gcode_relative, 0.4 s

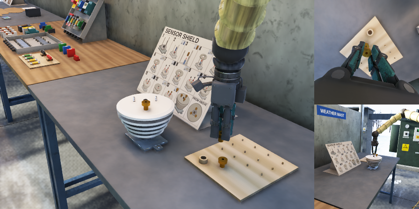R 592 -597 124, 0 0 -100, 100 9 0, 21. Camera -137 -812 555, 78 44 -43, 49 -87 0

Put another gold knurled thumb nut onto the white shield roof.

G91 G1 X20.4 Y76.2 Z28.8 A-0.3 B-0.3 C33.2 S12.2
